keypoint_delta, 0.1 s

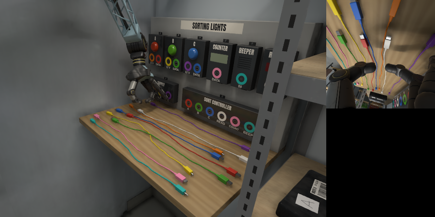R -82 382 935, 14 91 -38, 71 18 68, 22, tips 0 -24 158, 30 125 157, 0 21 160, -30 125 156. Camera 447, 1 40 92, 100 -3 0

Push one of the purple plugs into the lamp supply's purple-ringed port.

R501510506501501502496500495t500500500i500500501m500500500r500500500
